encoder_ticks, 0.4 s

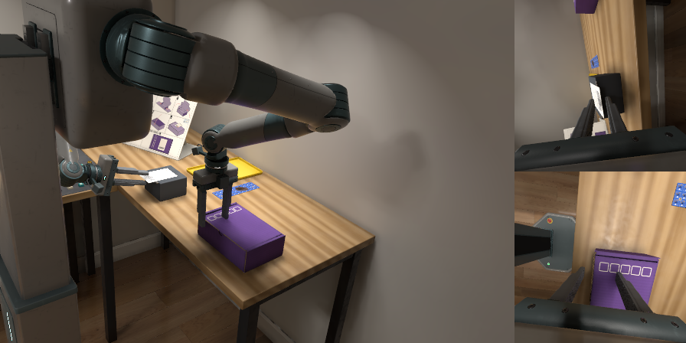R joints 76 8 -123 112 60 -65 26, 388 9 82, 2 0 -100, 100 -1 2, 74. L joints 18 60 -112 113 -71 -88 40, 331 361 79, 96 0 -29, -29 0 -96, 26. Torso joints 927. Base. Camera -283 -891 766, 62 67 -42, 76 -64 10
2911,2142,643,3325,2730,1310,2342,74,2256,2733,770,3332,1235,1042,2506,26,927,0,0,2048

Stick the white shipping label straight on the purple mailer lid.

2909,2142,643,3316,2737,1316,2333,74,2270,2734,779,3330,1250,1060,2506,0,927,0,0,2048
